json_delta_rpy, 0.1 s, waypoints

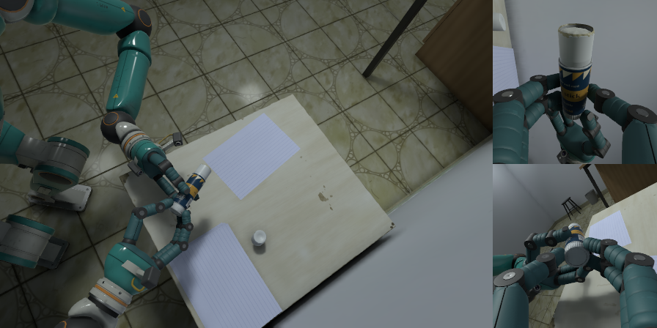R 514 -12 136, 30 95 -11, 77 -31 -56, 20, tips 0 -18 145, 12 17 146, -12 20 147. L 523 28 130, 81 -53 25, -22 12 97, 22, tips 0 20 145, 12 -19 146, -12 -20 146. Camera 596 -146 697, 4 42 -91, 97 21 14

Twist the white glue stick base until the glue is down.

{"right": {"position": {"x": 0.3, "y": -0.4, "z": -0.1}, "rotation": {"roll": -10.0, "pitch": -25.8, "yaw": 5.4}, "grip": 0.05, "thumb": {"thumb_x": 0.0, "thumb_y": 15.9, "thumb_z": -6.8}, "index": {"index_x": 0.0, "index_y": -12.6, "index_z": -4.7}, "middle": {"middle_x": 0.0, "middle_y": -14.7, "middle_z": -5.1}}, "left": {"position": {"x": 0.4, "y": 0.4, "z": 1.0}, "rotation": {"roll": 0.1, "pitch": -0.3, "yaw": 0.0}, "grip": 0.07, "thumb": {"thumb_x": 0.0, "thumb_y": -26.7, "thumb_z": -12.6}, "index": {"index_x": 0.0, "index_y": 22.8, "index_z": -9.8}, "middle": {"middle_x": 0.0, "middle_y": 26.0, "middle_z": -11.9}}}
